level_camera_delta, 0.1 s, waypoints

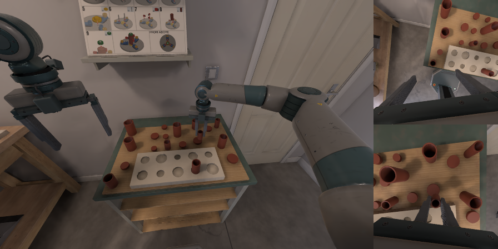R 78 489 512, 0 100 1, 99 0 -16, 30. L -323 282 275, 0 100 0, 90 0 44, 128. Base. Camera 596, 0 64 77, 100 0 0

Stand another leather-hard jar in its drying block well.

R390500400499500500498 L500500500 B500500500
